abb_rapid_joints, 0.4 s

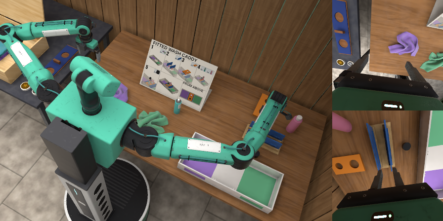R joints 97 73 -99 68 92 -89 83, 575 -680 174, -1 0 -100, -100 -3 1, 30. L joints 110 69 -93 128 105 -98 59, 425 310 275, -1 0 -100, -1 -100 0, 110. Torso joints 616. Base. Camera -463 -546 1562, 51 21 -84, 47 -88 6
T_ROB_R: MoveAbsJ [97.3,72.9,-98.9,68.0,92.4,-89.3,83.4], vmax, fine, tool0;
T_ROB_R: g_MoveTo 30.2;
T_ROB_L: MoveAbsJ [109.6,69.3,-92.8,128.1,105.3,-98.0,59.2], vmax, fine, tool0;
T_ROB_L: g_MoveTo 110.0;
Set_torso [615.9];
Set_base [0.0,0.0,0.0];

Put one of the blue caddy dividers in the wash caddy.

T_ROB_R: MoveAbsJ [90.6,75.0,-99.3,69.9,92.9,-82.1,83.2], vmax, fine, tool0;
T_ROB_R: g_MoveTo 30.3;
Set_base [0.1,-0.2,0.0];
